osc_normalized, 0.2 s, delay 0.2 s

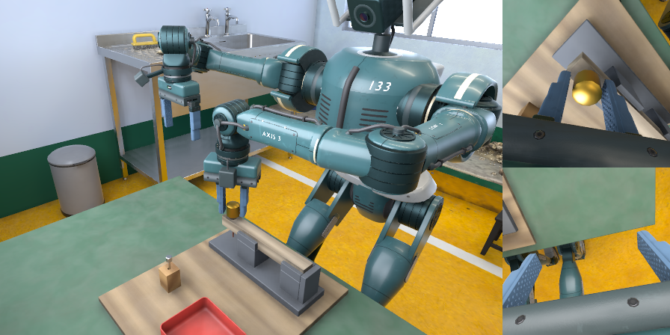R 388 -305 233, 0 1 -100, -1 -100 -1, 110. L 418 -76 121, 0 0 -100, -54 84 0, 36. Base. Camera 851 422 563, -62 -64 -46, -72 69 2

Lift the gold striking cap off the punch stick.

[0.000, 0.000, 0.000, 0.000, 0.000, 0.000, -1.00, -0.002, -0.001, 0.002, 0.001, 0.000, -0.655, 0.34, 0.000, 0.000, 0.000]
